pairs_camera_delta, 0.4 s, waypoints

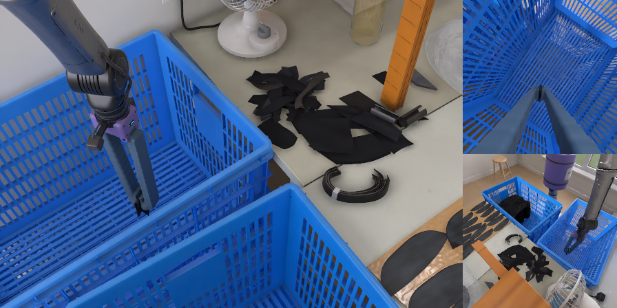R -210 101 1243, 6 60 80, -89 -33 31, 3. Camera 1597, -6 -60 -80

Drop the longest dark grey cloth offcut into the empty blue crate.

position x=+0 y=+3 z=+5 rotation rx=+0.4 ry=+0.0 rz=-0.1 grip=-1
